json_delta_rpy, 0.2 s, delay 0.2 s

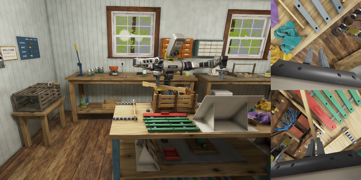R 493 -297 1088, 0 0 -100, 76 -65 0, 8. L 360 431 1091, 0 0 -100, -87 -50 0, 19. Base. Camera 1702 -702 1403, -95 16 -28, 17 99 1

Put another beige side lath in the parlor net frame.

{"right": {"position": {"x": -0.4, "y": -0.3, "z": -0.1}, "grip": 0.00}, "base": {"forward": 0.0, "left": 0.0, "turn_left": -6.3}}
